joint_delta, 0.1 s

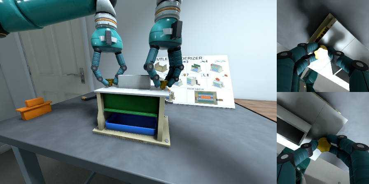R joints 120 19 -85 69 111 -86 112, 452 113 153, -1 0 -100, 78 -62 -1, 15, tips 0 -17 145, 12 15 146, -12 16 146. L joints 76 77 -43 115 -81 103 18, 411 276 152, 0 -1 -100, 78 -63 1, 15, tips 0 16 146, 12 -18 146, -12 -15 147. Torso joints 468. Base. Head 29 14. Camera 189 45 188, 85 47 -24, 49 -87 0

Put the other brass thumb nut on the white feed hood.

R502505500505502499517503t500498500i500502500m500502500 L516502485497505500490503t500502500i500498500m500498500 B500500500
